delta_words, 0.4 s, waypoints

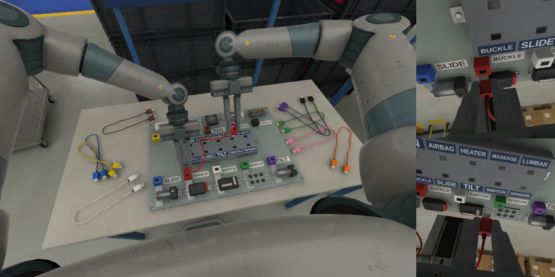R 90 483 353, 11 81 -58, 98 0 19, 19. L -78 571 242, 11 80 -59, 98 1 19, 19. Base. Head -11 57. Camera 644, 0 84 54, 100 0 0

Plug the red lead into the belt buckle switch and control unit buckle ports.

R left 1 close 19 L left 1 close 19 B500500500
